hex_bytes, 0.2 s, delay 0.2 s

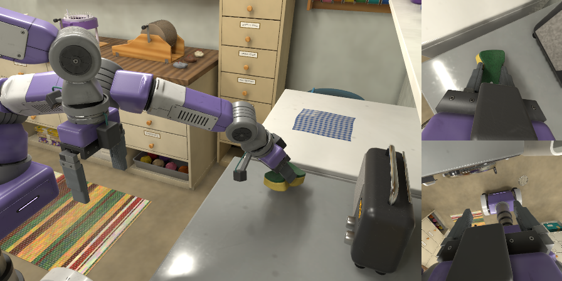R -195 354 478, 0 100 0, -40 0 -92, 94. L 192 495 696, 56 78 27, 48 -4 -88, 39. Camera 553, 0 50 87, 100 0 0

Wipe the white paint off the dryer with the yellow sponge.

8008008008008008000007B17EE89C8108157E49A0
